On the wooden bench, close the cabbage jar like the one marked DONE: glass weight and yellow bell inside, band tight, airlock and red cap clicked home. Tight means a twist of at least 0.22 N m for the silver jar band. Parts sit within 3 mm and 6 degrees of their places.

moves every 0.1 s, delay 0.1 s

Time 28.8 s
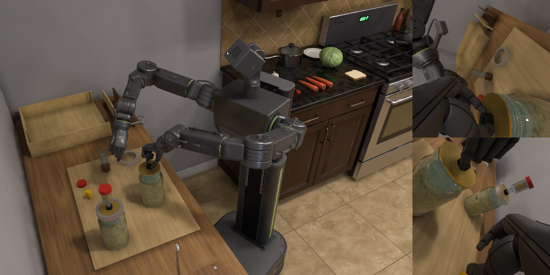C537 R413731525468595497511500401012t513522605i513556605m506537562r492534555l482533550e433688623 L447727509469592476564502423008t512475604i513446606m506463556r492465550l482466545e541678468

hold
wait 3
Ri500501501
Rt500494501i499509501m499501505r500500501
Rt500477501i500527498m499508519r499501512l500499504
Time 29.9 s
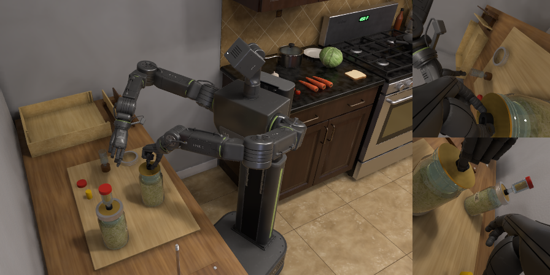C537 R413731525468595497511500401080t511480598i514601596m503583599r488564597l480548584e433688623 L447728509469592476564502423008t512475604i513446606m506463556r492465550l482466545e541678468

Rm500516494l496539485
Ri502502499r502509494l501513489
R501500502t501502502i501497503m499498502r501497503l502500500 Lt501496499i500504499m500500501r500500501
R501503509500501498500t501504504i501495504m500495504 Lt500499500i500501500r500500501
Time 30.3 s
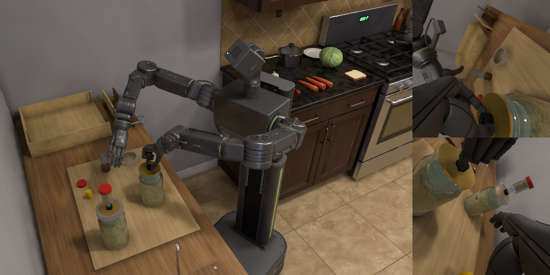C537 R413731525468595497511500401080t512469589i517610590m504610591r489610588l474602573e433688623 L447728509469592476564502423008t512475604i513446606m506463556r492465550l482466545e541678468

R501507520500501496500t500504504i500494505m500495504 Lt500501500i500499500m500500499r500500499
R501513536500502493500t500504503i500495503m500496503r500497502 Lt500502500i500499500m500500499r500500499
R501517549500503490500t500503502i500497502m500498502 Lt500502500i500498500
R501520560501503488500m500501500 Lt500503500i500497500
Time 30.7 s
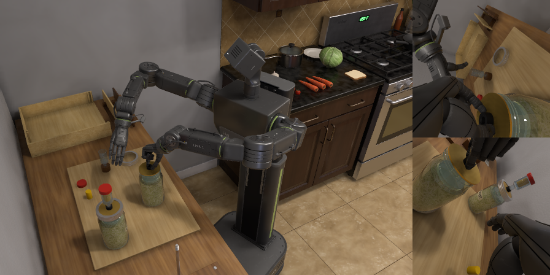C537 R413734533472596497509500400080t513473594i518604595m503605596r490605593l475600575e434692628 L447728509469592477564502423010t512476604i513444606m506463555r492465549l482466545e541678468

R502522565501503487500i500498501m500499500 Lt500506500i500494500m500500501r500500501l500500501
R502526567502503486500i500500501m500499500 Lt501511500i500492500m500500504r500501503
R502529566502503486500t500501500 L502498500t501512500m500500505r500501504l500500502
R502533559502503487500t500504502i500498501m500498501 L503490500t501510500m500500505r500501504l500500502
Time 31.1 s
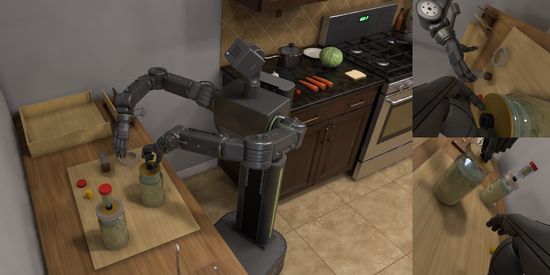C537 R413742553486599498506499400080t513475594i518603596m503604596r490604593l475600575e443705644 L447728509469592476564502423020t512483604i513437606m506464558r492466551l482466546e541679468

R502536550501503488500t500500501i500500499m500500501l500500501 L506480500r500500502
R502534534501503491500 L514470495500497500500t500499500m500500502r500500502l500500501e514481499
R502528520t500498499i500502499m500501500 L525465488500493500500t500496500l500500501
R502518509 L538469476501490499500l500500501
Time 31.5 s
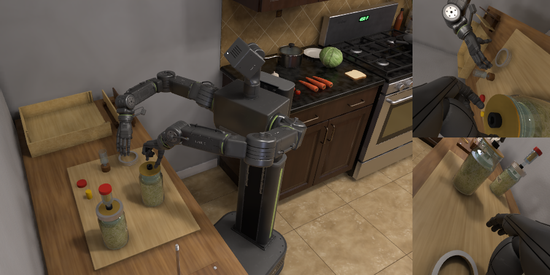C537 R414753568499600499502499400080t513476596i518603595m503604597r490604593l475600576e452714653 L449722508469592476565502424027t513489604i513435606m506464562r492466555l482466548e543676468

R502509503 L549478466501487498500l500501502
L555487459501486498500e556488482
L557494456502485498500e560493483
L558499455502485498500e561498485
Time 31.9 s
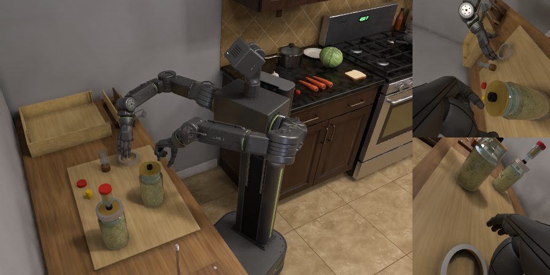C537 R414757570500600500502500400080t513475595i518603595m503604597r490604593l475600576e454715654 L464715497474593473575502434025t513486604i513435606m506464562r492466555l482467550e557670463

L558501455502485497500e562503487
L558503454501485497500e562507490
L558504454501485497500e562511493
L556504456501485497500e558512497
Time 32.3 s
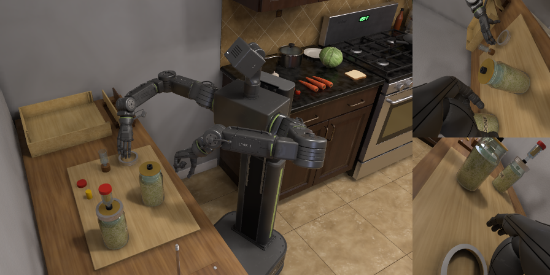C537 R414757570500600500501500400080t513475595i518603595m503604597r490604593l475600576e454715654 L482715482480594471585502448024t513486604i513435606m506464562r492466555l482467550e578670458

L551503460502486498500e553514499
L541501468501489498500e541512501
R501499500 L530500477501492498500e529509502
L519500486
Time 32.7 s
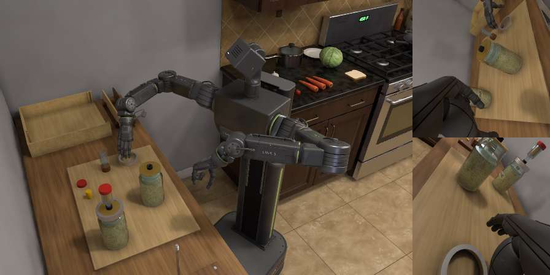C537 R414757570500600500502500400080t513475595i518603595m503604597r490604593l475600576e454715654 L497716469486594470592501460024t513486604i513435606m506464562r492466555l482467550e595674457

hold
hold
hold
hold
R501508501
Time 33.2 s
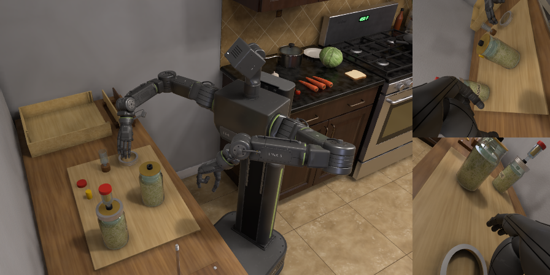C537 R414757570500600500502500400080t513475595i518603595m503604597r490604593l475600576e453715654 L500716467488595470593500463024t513486604i513435606m506464562r492466555l482467550e600675458

R500517501
R500527501e497491499
R500532501e495489497
R500532501e494489496
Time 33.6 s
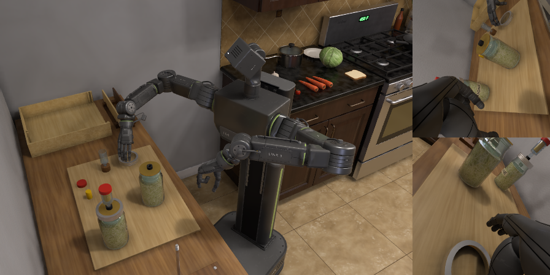C537 R414762570500600500502500400080t513475595i518603595m503604597r490604593l475600576e453714654 L500716467488595470593500463024t513486604i513435606m506464562r492466555l482467550e600675458

R501526501e494490496
R501516500e495494496
hold
R501502500
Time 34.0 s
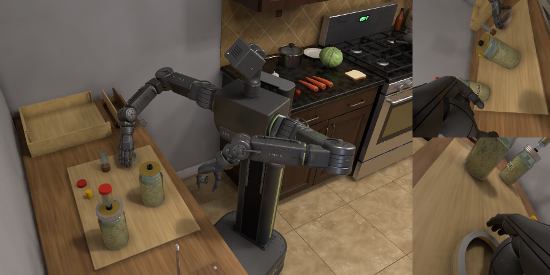C537 R414771570500600500502500400080t513475595i518603595m503604597r490604593l475600576e452711653 L500716467488595470593500463024t513486604i513435606m506464562r492466555l482467550e600675458

hold
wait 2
Rt495502502m500498502r499498502
Rt495508505m500494502r499494503
Rt496512506m499494502r498494503
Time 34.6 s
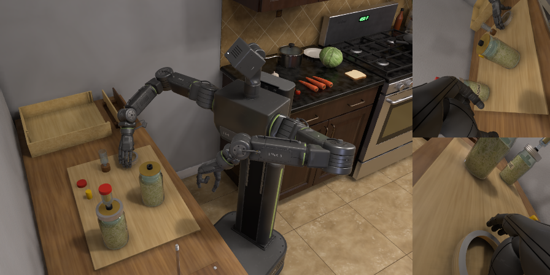C537 R414771570500600500502500400080t512476595i518603595m503604597r489604594l475600576e452711653 L500716467488595470593500463024t513486604i513435606m506464562r492466555l482467550e600675458

Rt493510504m499494502r499494503
Rt493508502m500494502r499494502
Rt494505501m500494502r500494502
Rt496505501m500494502r500494502
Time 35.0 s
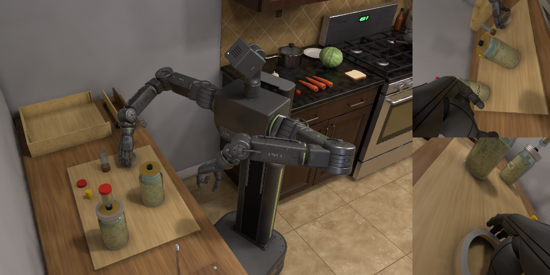C537 R414771570500600500502500400080t504487601i518603595m503596600r488596597l475600576e452711653 L500716467488595470593500463024t513486604i513435606m506464562r492466555l482467550e600675458

Rt497504500m500495501r500494502
Rt497503500m500495501r500493502
Rt495501498m500494501r501493502
Rt494500498m500494501r501493501
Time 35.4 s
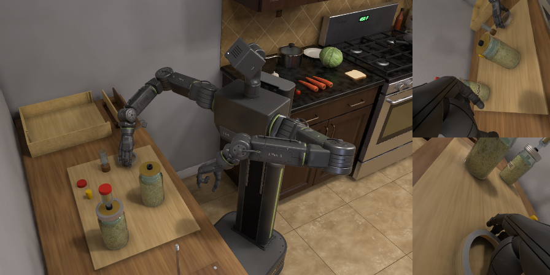C537 R414771570500600500502500400080t499491601i518603595m503591601r488590599l475600576e452711653 L500716467488595470593500463024t513486604i513435606m506464562r492466555l482467550e600675458

Rm500494501
Rm500494501r501493501
Rt500503501m500496501
R502495500t501504502m500498500r501493501
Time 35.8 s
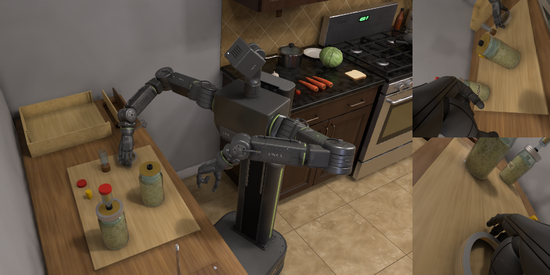C537 R414771570500600500502500400080t494487598i518603595m503586602r488586600l475600576e452711653 L500716467488595470593500463024t513486604i513435606m506464562r492466555l482467550e600675458

R502486500
R501475500
R501464501m500498500
R501462501m500497500
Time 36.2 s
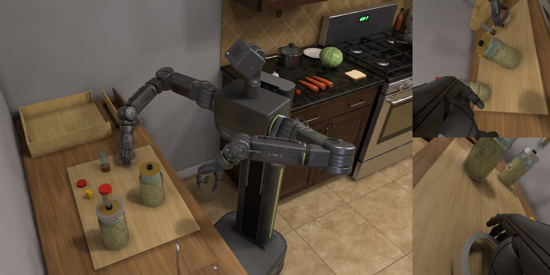C537 R414768570500600500502500400080t496486598i518603595m503585602r489584600l475600576e452711653 L500716467488595470593500463024t513486604i513435606m506464562r492466555l482467550e600675458

R501466501t499506502m500496500
R501476500
R501486500
Rm500497500
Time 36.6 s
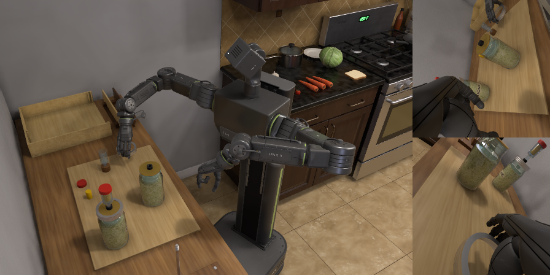C537 R414757570500600500501500400080t495485598i518603595m503585602r489584600l475600576e453711654 L500716467488595470593500463024t513486604i513435606m506464562r492466555l482467550e600675458

hold
hold
hold
R503492498500497500500
R505484495500493500500
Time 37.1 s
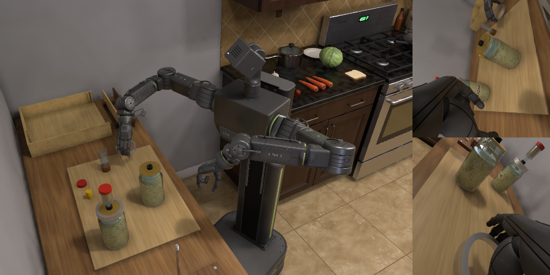C537 R414755570500600500502500400080t495485598i518603595m503584602r489584600l475600576e453710654 L500716467488595470593500463024t513486604i513435606m506464562r492466555l482467550e600675458

R508473489500488500500
R512464482499483499500
R516459476499479499500
R519458471499477499500
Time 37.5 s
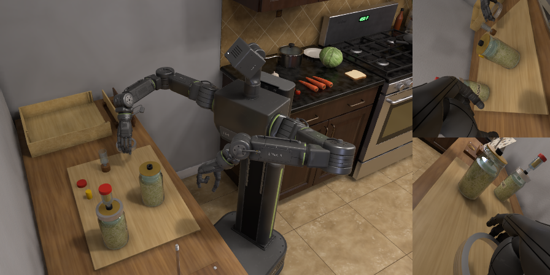C537 R415749567500600500513500401080t495485598i518603595m503584602r489584600l475600576e450709652 L500716467488595470593500463024t513486604i513435606m506464562r492466555l482467550e600675458

R522459467499476499500
R523461465499476499500
R525462463499475499500
R525465461499475499500
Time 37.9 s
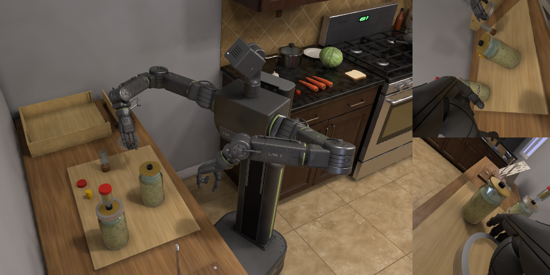C537 R421735557501600499538498407080t495485598i518603595m503584602r489584600l475600576e442703643 L500716467488595470593500463024t513486604i513435606m506464562r492466555l482467550e600675458

R526467459499475499500e478469456
R527469458499476499500e480470453
R528471458499476500500e483470451
R529474457499476500500e486472448
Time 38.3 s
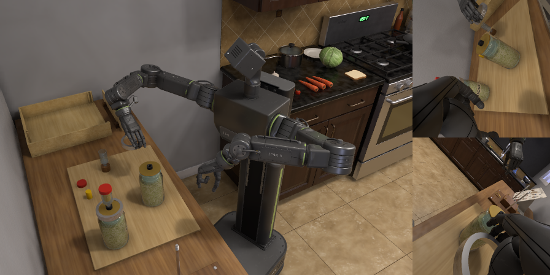C537 R429725543503600499562497422080t495485598i518603595m503584602r489584600l475600576e435694629 L500716467488595470593500463024t513486604i513435606m506464562r492466555l482467550e600675458

R529478455499476499500
R529482454499476499500
R530489453499476499500
R530496454499476499500e498484439
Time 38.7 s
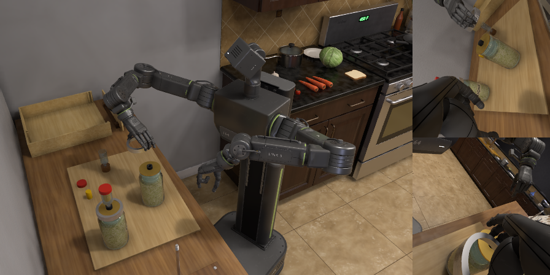C537 R438717529504600499581496441080t495485598i518603595m503584602r489584600l475600576e430686612 L500716467488595470593500463024t513486604i513435606m506464562r492466555l482467550e600675458

R527508459499477499500e501489444
R523517466498479499500e502495452
R516522478498485500500e502499466
R509520488499490500500e501503479
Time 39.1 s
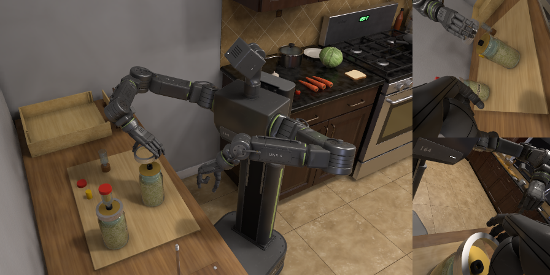C537 R446718515505600500593495464080t495485598i518603595m503584602r489584600l475600576e430682594 L500716466488595470593500463024t513486604i513435606m506464562r492466555l482467550e600675458

R504514496
hold
hold
R501500500
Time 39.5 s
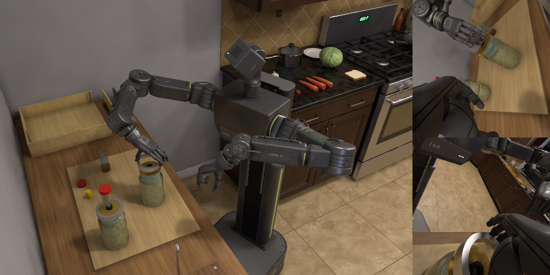C537 R448724511505600499596495473080t495485598i518603595m503584602r489584600l475600576e430682589 L500716467488595470593500463024t513486604i513435606m506464562r492466555l482467550e600675458

hold
hold
R501505501499500501500
R501510501
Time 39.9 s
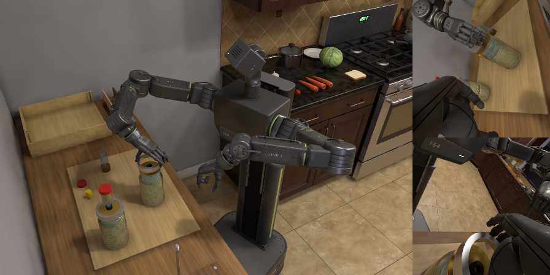C537 R448724511505600499596495473080t495485598i518603595m503584602r489584600l475600576e430683589 L500716467488595470593500463024t513486604i513435606m506464562r492466555l482467550e600675458

R501515501
R501516501
R501516501
R501514501500502500500
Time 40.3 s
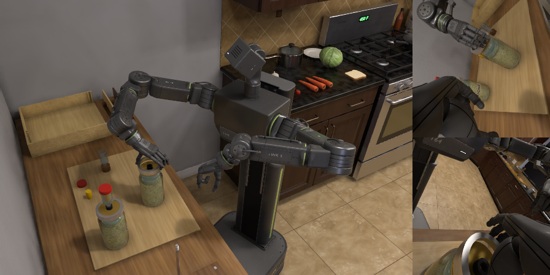C537 R448728511504600499596495473080t495485598i518603595m503584602r489584600l475600576e429684589 L500716467488595470593500463024t513486604i513435606m506464562r492466555l482467550e600675458

R501509500500509500500
R502505500500516500500
R504502499500522500500e500495516
R504501499500525500500
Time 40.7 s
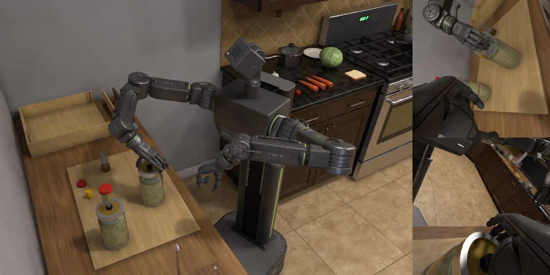C537 R448731511504600498594495466080t495484597i518603595m503584602r489583600l475600576e429686591 L500716467488595470593500463024t513486604i513435606m506464562r492466555l482467550e600675458

R504501499500526500500
R504501498500526500500
R504500498500526500500
R504500498500526500500
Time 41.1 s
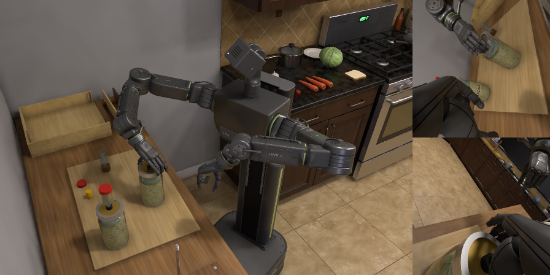C537 R449732510503600497581496441080t494484597i518603595m503584602r489583600l475600576e429684597 L500716467488595470593500463024t513486604i513435606m506464562r492466555l482467550e600675458

R504500498500526500500
R504500497500526500500e504488511
R503500497500526500500e505485509
R503500497500526500500
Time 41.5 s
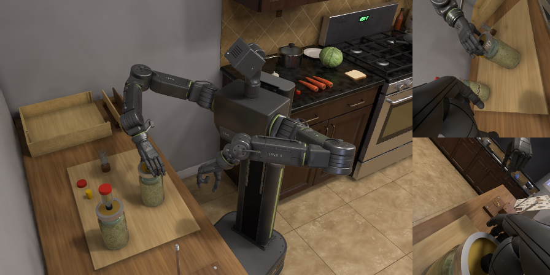C537 R450732509502600497561496420080t494484597i518603595m503584602r489583600l475600576e430682602 L500716467488595470593500463024t513486604i513435606m506464562r492466555l482467550e600675458

R503500497500526500500e504489506
R503500497500526500500
R502500497499527500500e502495503
R502500497499527500500
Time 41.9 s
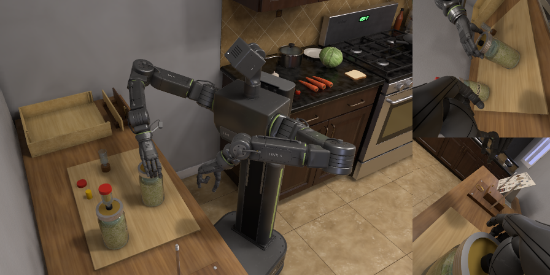C537 R450732508501600496535496406080t493484597i518603595m503584602r489583600l475600576e431677604 L500716467488595470593500463024t513486604i513435606m506464562r492466555l482467550e600675458

R502500497500527500500e500499499
R502500497500526500500
R501500497500526500500
R501500497500526500500
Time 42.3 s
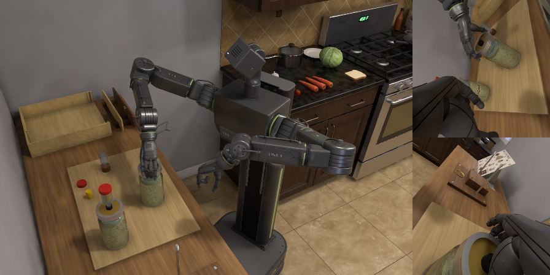C537 R450732507500600496506496400080t493484597i518603595m503584602r489583600l475600576e432676604 L500716467488595470593500463024t513486604i513435606m506464562r492466555l482467550e600675458

R500500497500527500500
R500500497500527500500
R500500497500527500500
R500500497500526501500
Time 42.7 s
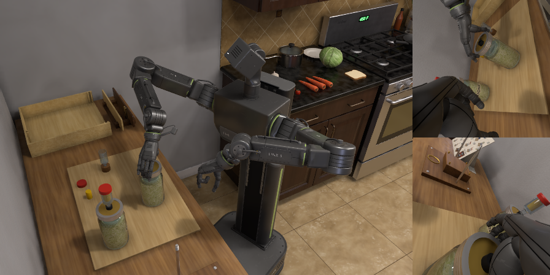C537 R450732506499600496477496403080t493485597i518603595m503584602r489584600l475600576e433673601 L500716467488595470593500463024t513486604i513435606m506464562r492466555l482467550e600675458

R500500498500526501500
R499500498500527501500
R499500498500527500500
R499500498500527500500e507489476
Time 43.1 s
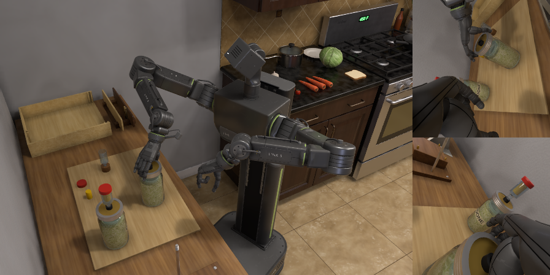C537 R449732505498600497451496413080t493485597i518603595m503584602r489584600l475600576e434670596 L500716467488595470593500463024t513486604i513435606m506464562r492466555l482467550e600675458

R499500498500527500500
R499500498500527501500e511484473
R498500499500527501500
R498500499500526501500e513485473
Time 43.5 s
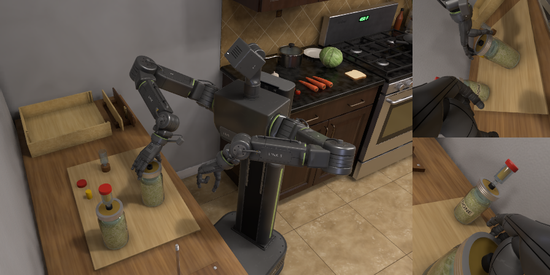C537 R448732504497600497427496431080t493485597i518603595m503585602r489584600l475600576e436667588 L500716467488595470593500463024t513486604i513435606m506464562r492466555l482467550e600675458

R499501499500526500500e518481473
R498501499500526500500e524475472
R498500500500527500500e529472471
R498500500500527500500e529475472
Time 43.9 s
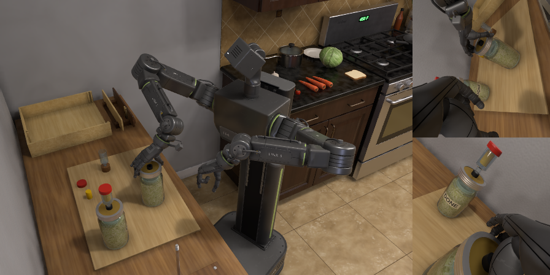C537 R447732504496600498411496455080t493486597i518603595m503585602r489585600l475600576e441661580 L500716467488595470593500463024t513486604i513435606m506464562r492466555l482467550e600675458

R498500500500527501500e530478472
R498500501500526501500e526484474
R499500501500519501500
R500500501500511500500
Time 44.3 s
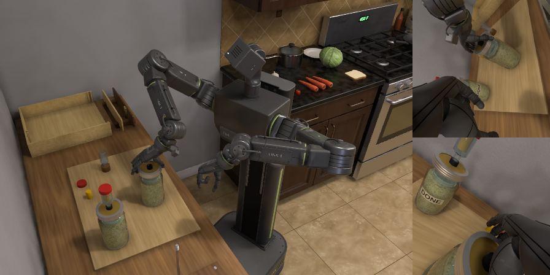C537 R446732504496600499402496482080t493486597i518603595m503585602r489585600l475600576e450653572 L500716467488595470593500463024t513486604i513435606m506464562r492466555l482467550e600675458

hold
hold
hold
hold
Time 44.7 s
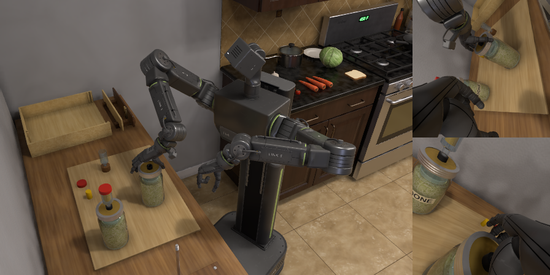C537 R446732504496600500400496491080t493486598i518603595m503585602r489585600l475600576e452652570 L500716467488595470593500463024t513486604i513435606m506464562r492466555l482467550e600675458

Rt501503501m500498500r500497501
Rt499500500m500499500r500499500
Rt500499499i500501499m500501500r500501500l500501499
Rt500498499i500502498m500502500r500501500l499502498
Rt501497499i500503498m500502500r500502500l499502497
Rt500496498i500504497m500502500r500502500l499502497
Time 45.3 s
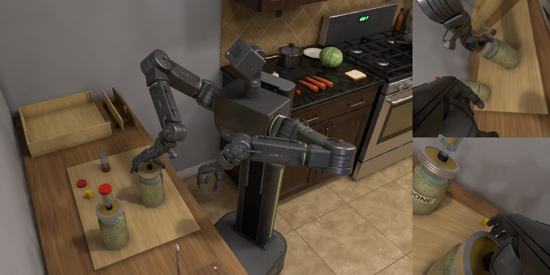C537 R446732504496600500400496492080t493485597i518604594m503588602r489587600l475601574e452652570 L500716466488595470593500463024t513486604i513435606m506464562r492466555l482467550e600675458

R500498505500500499500m500503500r500504500
R501496512500500496500i500500499r500502500l500501499
R500495515501488495500t506499501i500497502m500505501r501504500l501500500
R500496513501467496500t514499503i500496504m500508499r501507498l501499501
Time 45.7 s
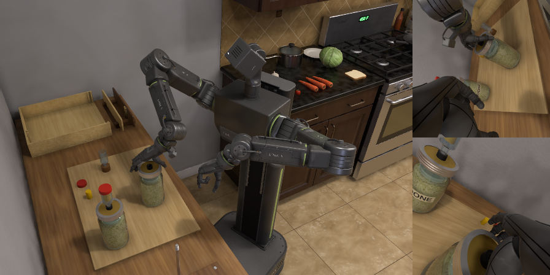C537 R446732505498600500400498491080t493481595i518607592m503591602r489591600l475601574e452652571 L501716466488595470593500463024t513486604i513435606m506464562r492466555l482467550e600675458

R501498508500448498500t515499502i500495504m500508497r501509496l501498502e464524553
R501499504500436499500t512500502i500495504m500505498r500506497l501497503e453547560
R500499502499431500500t507500501i500495503m500502499l501496503e454559561
R499499502499430501500t504500500l500496503e462561556
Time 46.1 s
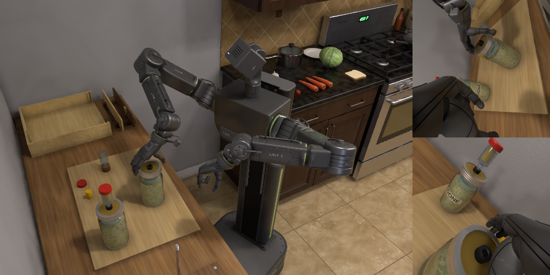C537 R447731507501600501420502440080t509480598i518601597m503599600r489599597l476599577e442658586 L501716467488595470593500463024t513486604i513435606m506464562r492466555l482467550e600675458

R498499502498429501500t503500500l500498502
R499499502498429500500i500499501
R499498501498429500500
R498498500497430499500
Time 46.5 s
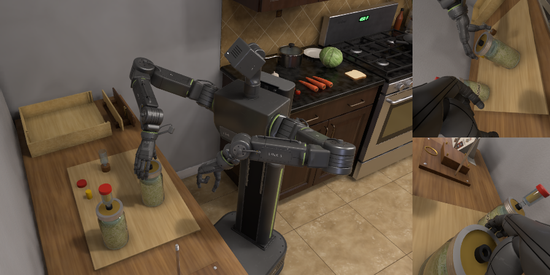C537 R447732508500600503487503401080t513480598i518599598m503599600r489599597l476597579e432675602 L500716467488595470593500463024t513486604i513435606m506464562r492466555l482467550e600675458

R499498499497430499500
R500498499498429498500e493523471
R501498499498428498500
R502498499498428498500e500510449
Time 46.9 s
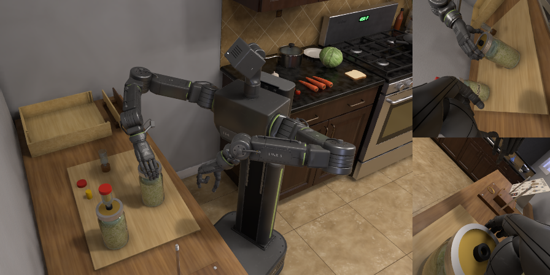C537 R446731508498600502560503420080t513481598i518599599m503599600r489599597l476596580e429685600 L500716467488595470593500463024t513486604i513435606m506464562r492466555l482467550e600675458

R503498499498440498500
R503498500499461498500
hold
hold
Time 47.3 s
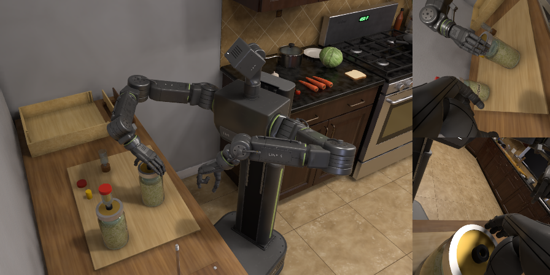C537 R446731508500600500595500469080t513481598i518598599m503599600r489599597l476596580e429687587 L500716466488595470593500463024t513486604i513435606m506464562r492466555l482467550e600675458

hold
hold
Rt500502501i500496502m500497502r500497502l500497502
Rt500507504i500490505m500491505r500492505l500492506
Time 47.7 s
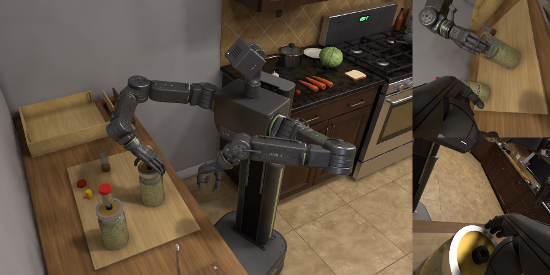C537 R446731508500600500596500472080t513481598i518598599m503599600r489599597l476596580e429688585 L500716467488595470593500463024t513486604i513435606m506464562r492466555l482467550e600675458

Ri500494503m500496502r500494504l500495504
Rt500504502i500498501m500499500r500495503l500496503
Ri500500501m500498501l500497502
Rt500502501i500497502m500496503r500495501l500497502
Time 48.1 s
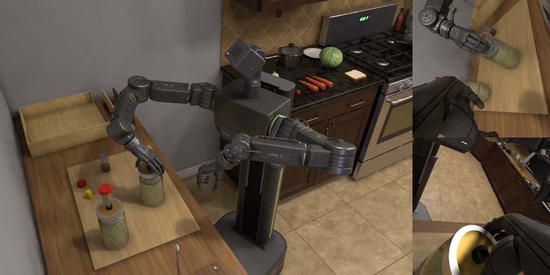C537 R446731508500600500596500472080t513486602i518592602m503594602r489592601l476590585e429688585 L500716467488595470593500463024t513486604i513435606m506464562r492466555l482467550e600675458

Rt500499500i500495503
Rt500501500i500497501m500499500l500498501
Rt500506501i500497501m500499499r500497500l500497501
Rt500510502i500497501l500498501
Rt500510502i500496501m500499500
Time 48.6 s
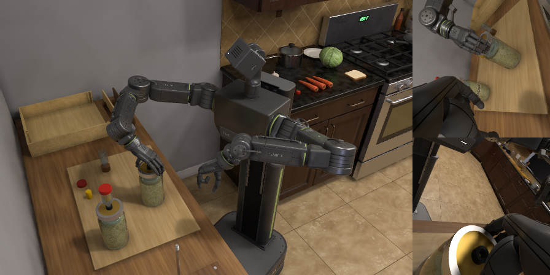C537 R446731508500600500596500472080t513488602i518590604m503590604r489587602l476585587e429688585 L500716467488595470593500463024t513486604i513435606m506464562r492466555l482467550e600675458

R501501501500504500500t500508502i500494502m500499500
R501502500500510500500t500508502i499493502
R502502500500528501500t500509502i499492502m500498500e498497521
R501502501500546501500t500510503i499492503m500498501r500499500
